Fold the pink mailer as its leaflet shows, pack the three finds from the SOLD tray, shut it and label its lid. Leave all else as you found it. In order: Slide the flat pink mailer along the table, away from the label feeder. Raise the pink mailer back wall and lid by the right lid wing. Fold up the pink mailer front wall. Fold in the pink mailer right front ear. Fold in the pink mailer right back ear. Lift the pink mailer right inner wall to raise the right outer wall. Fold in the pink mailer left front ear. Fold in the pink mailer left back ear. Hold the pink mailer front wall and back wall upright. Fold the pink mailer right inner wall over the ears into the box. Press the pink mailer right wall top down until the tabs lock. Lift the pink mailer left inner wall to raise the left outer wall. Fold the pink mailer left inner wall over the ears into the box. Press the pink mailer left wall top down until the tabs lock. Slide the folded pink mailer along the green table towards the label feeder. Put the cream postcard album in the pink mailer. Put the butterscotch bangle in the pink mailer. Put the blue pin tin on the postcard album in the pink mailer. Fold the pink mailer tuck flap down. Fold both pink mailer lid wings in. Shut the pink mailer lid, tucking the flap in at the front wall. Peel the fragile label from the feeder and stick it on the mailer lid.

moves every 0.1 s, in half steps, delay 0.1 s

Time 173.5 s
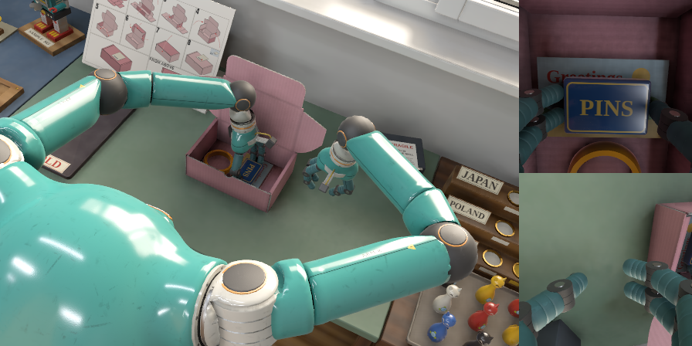C549 R563735441496597522410487542032t500475645i512523646m488524646e589668358 L521761472518598490453500412075t500548645i512455647m488456646e439693459

Lt500501500
Lm500495500
hold
L500486500e498486506
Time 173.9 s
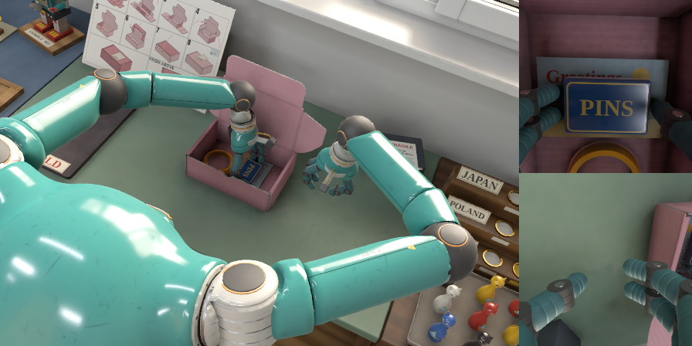C549 R563735441496597522410487542032t500475645i512523646m488524646e589668358 L521761472518598490453500412082t500550645i512451647m488451646e439693459

L500462500e495472509
L492436504t500491500i500509500m500509500
L477416507501504498500t500487500i500512500m500512500
R485482509502486494500 L458420508502512494500t500489500i500512500m500512500
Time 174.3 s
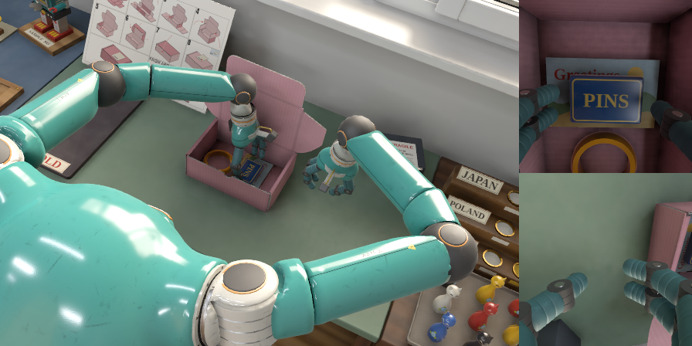C549 R563735441496597522410487542032t500475645i512523646m488524646e589668358 L520754472518598490453500412080t500549645i512453647m488450647e437688461

R462448526506462487500 L445434508506522489500t500494500i500512500m500512500
R445422541511446480500 L436452510510534485500t500490500i500512500m500512500
R441418543512442479500 L436468513513546480500t500489500i500512500m500512500
R442418541512440479500 L438480517516556477500t500488500i500512500m500512500e404498511
